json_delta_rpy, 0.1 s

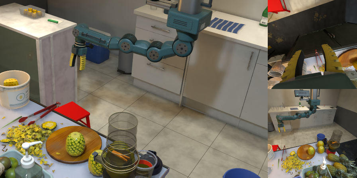R 587 156 988, 0 19 -98, -100 2 0, 57. Base. Camera -601 1536 1949, 42 -75 -51, -84 -53 8

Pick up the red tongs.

{"arm": {"position": {"x": -0.6, "y": 0.4, "z": -9.7}}}
